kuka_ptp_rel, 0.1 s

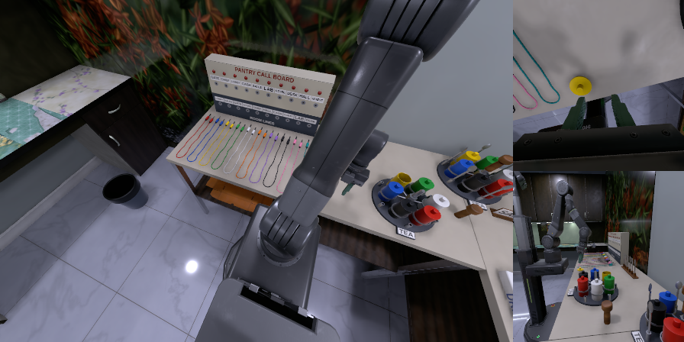R joints 17 30 115 -2 47 -3, 319 -153 103, -21 4 -98, -21 -98 1, 41. Torso joints 469. Base. Camera -102 26 699, 53 21 -82, 37 -93 0

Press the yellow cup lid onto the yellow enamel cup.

PTP_REL {A1 -2.08, A2 0.60, A3 1.13, A4 0.63, A5 -1.14, A6 1.46}
